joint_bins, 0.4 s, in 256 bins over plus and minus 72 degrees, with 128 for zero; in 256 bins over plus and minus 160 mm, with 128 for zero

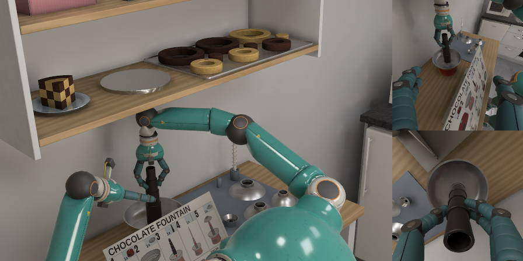R joints 125 30 -104 46 -53 91 161, 577 -57 1122, 0 0 -100, 54 84 0, 27, tips 0 -23 145, 12 20 146, -12 23 146. L joints 56 71 8 120 -67 83 -90, 385 181 1254, 35 -75 -56, -91 -42 0, 126, tips 0 75 145, 12 -74 147, -12 -74 147. Torso joints 477. Base. Camera -709 924 2002, 67 -62 -40, -69 -72 -4

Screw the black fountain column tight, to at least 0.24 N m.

128 128 128 127 128 129 132 30 128 100 142 128 148 137 128 150 138 128 128 128 128 128 128 128 255 128 128 128 128 128 128 128 128 128 128 128 128 128
